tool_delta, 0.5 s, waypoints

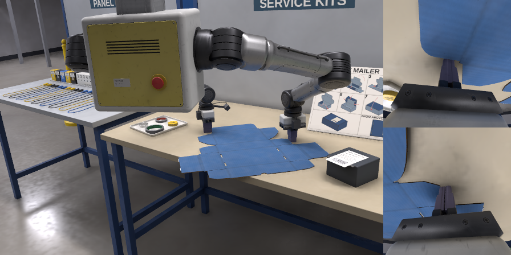R 379 603 1488, 0 100 0, 99 0 14, 0. L 33 604 1661, 0 100 -1, 14 -1 -99, 0. Base. Camera 1416, -2 33 94, 100 7 0

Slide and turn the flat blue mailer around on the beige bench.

R501509477500500500505 L489507469501500500500
